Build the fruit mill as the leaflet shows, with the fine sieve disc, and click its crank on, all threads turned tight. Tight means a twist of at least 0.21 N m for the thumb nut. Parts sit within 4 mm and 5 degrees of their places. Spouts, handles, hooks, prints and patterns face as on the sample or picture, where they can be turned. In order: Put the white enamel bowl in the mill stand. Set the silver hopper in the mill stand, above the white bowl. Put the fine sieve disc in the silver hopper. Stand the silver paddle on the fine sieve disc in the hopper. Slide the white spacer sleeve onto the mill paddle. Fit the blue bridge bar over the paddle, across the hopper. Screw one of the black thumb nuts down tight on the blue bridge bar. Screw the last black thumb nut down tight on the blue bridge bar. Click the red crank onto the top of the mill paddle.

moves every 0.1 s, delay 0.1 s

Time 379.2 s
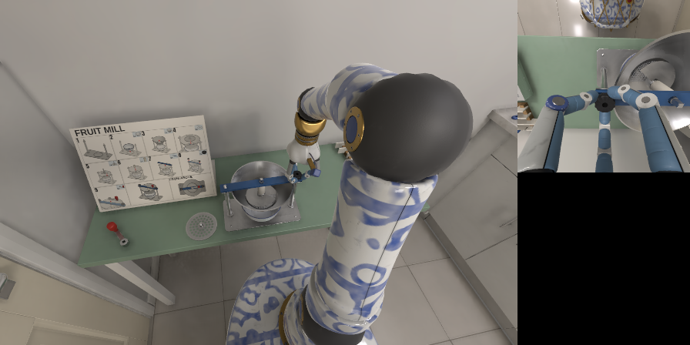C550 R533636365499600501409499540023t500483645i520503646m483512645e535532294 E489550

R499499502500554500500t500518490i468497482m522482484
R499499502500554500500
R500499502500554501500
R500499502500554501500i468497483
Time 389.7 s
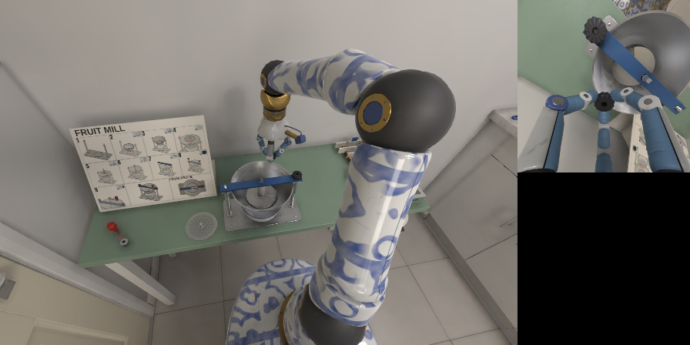C550 R511627378501600500409501459023t500482646i517510646m483510646e543538308 E489550

R473490483500457500500
R472490482500457501500
R471491481500458501500e500499497
R470493480499459500500
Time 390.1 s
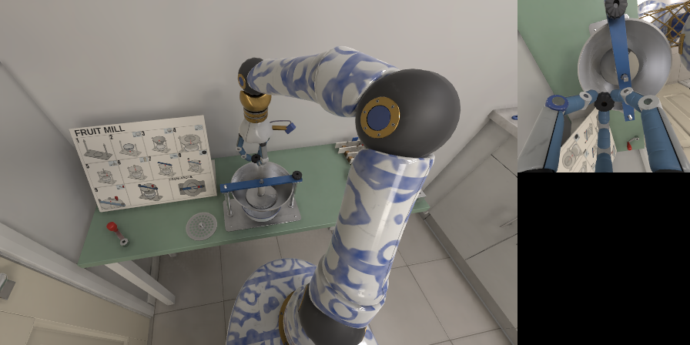C550 R499623370500600501453501412023t500482646i517510646m483510646e542537305 E489550

R468496478499460500500
R466500478500463500500
R469505479500470500500
R473511481499478501500
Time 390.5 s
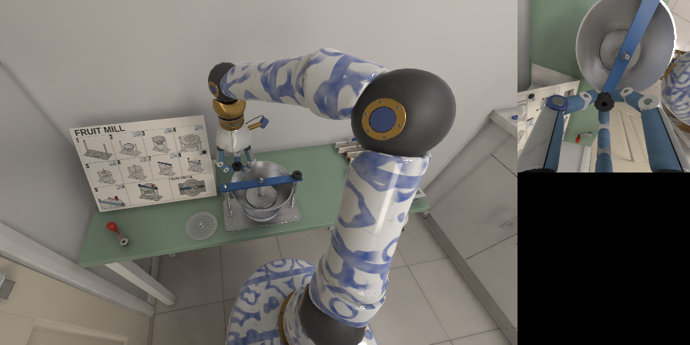C550 R485622361501600501509501400023t500482646i517510646m483510646e541537305 E489550

R482517486500489501500
R489518491500497500500
R495511496
R498504499
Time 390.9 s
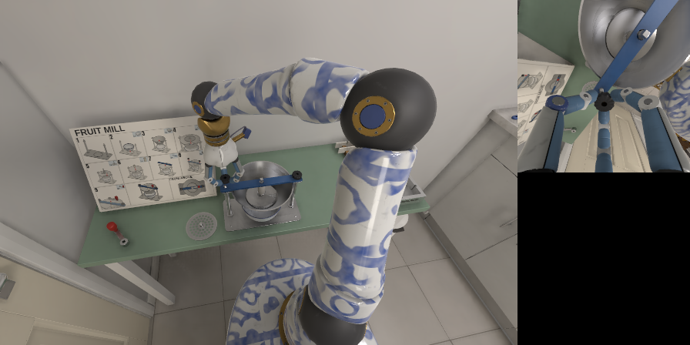C550 R478628355501600501524500403023t500482646i517510646m483510646e539538308 E489550

R500500500500500501500
hold
hold
R500506503
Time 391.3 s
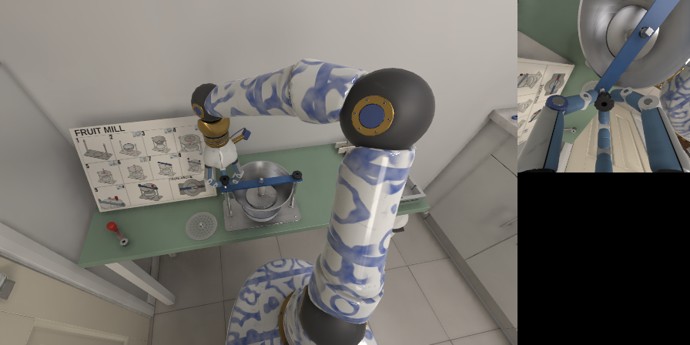C550 R477629355500600501524501403023t500482646i517510646m483510646e539538309 E489550

R499512504499501500500
R499511503
R499507500
R499504498
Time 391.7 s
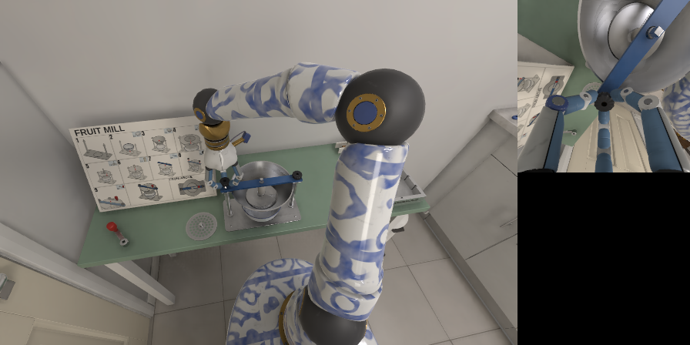C550 R477633356500600500523499403023t500482646i517510646m483510646e538540312 E489550

R499503499
R499503500
R500504501
hold
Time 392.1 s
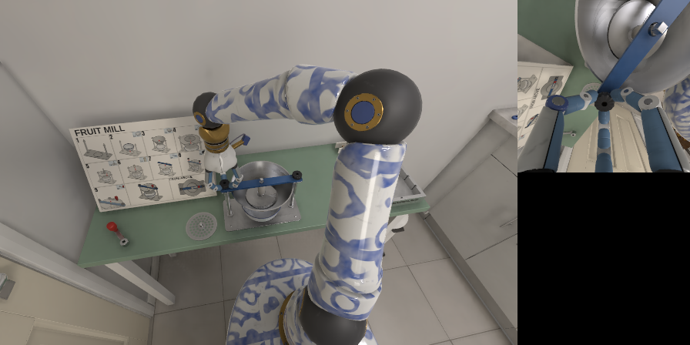C550 R477634356500600500523500403023t500482646i517510646m483511646e538541313 E489550

hold
R500502501500522500500m524484484
R500502501500544499500
R500501501500553499500
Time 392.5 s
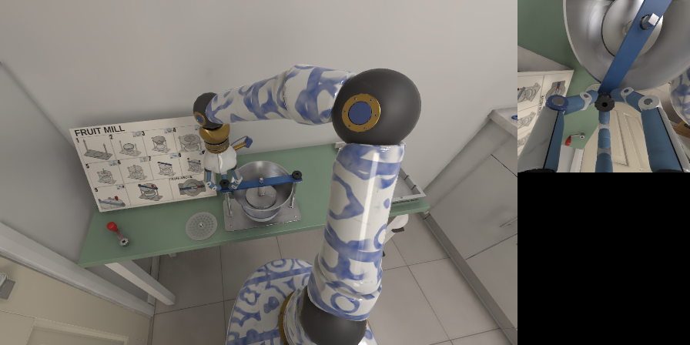C550 R477635356500600500501500400023t500482645i517510646m483511646e537540312 E489550

R500501501500554500500
R500502501500554500500
R500501501500554499500
R500501501500554499500
